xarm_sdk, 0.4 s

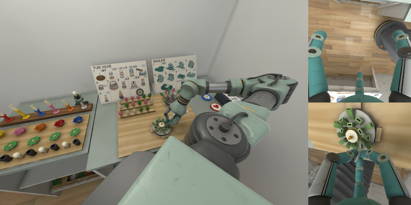R 226 -401 102, 15 32 -93, -90 -34 -26, 3, tips 0 -12 146, 7 4 145, -8 4 145. L 554 333 340, 0 0 -100, 0 -100 0, 142, tips 0 82 147, 71 -41 147, -71 -41 147. Base. Head -51 45. Camera 76 -64 612, 45 -55 -70, -77 -63 0
right.set_servo_cartesian([225.6, -400.8, 102.1, -164.2, 13.8, -65.8])
right.set_gripper_position(20)
right.move_thumb(0.0, -12.2, 146.0)
right.move_index(7.1, 4.0, 144.6)
right.move_middle(-7.7, 3.7, 144.8)
left.set_servo_cartesian([553.6, 332.9, 340.2, 180.0, 0.1, 0.1])
left.set_gripper_position(850)
left.move_thumb(0.0, 82.0, 146.6)
left.move_index(71.1, -41.0, 146.5)
left.move_middle(-71.1, -41.0, 146.5)
base.move(0.0, 0.0, 0.0)
head.move(-50.8, 44.5)

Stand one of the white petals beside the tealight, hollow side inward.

right.set_servo_cartesian([227.8, -399.6, 91.5, -164.2, 13.8, -65.9])
right.set_gripper_position(0)
right.move_thumb(0.0, 3.7, 137.0)
right.move_index(4.0, -6.0, 140.4)
right.move_middle(-1.6, -7.0, 138.8)
left.set_servo_cartesian([553.8, 333.0, 340.0, 179.9, 0.0, 0.1])
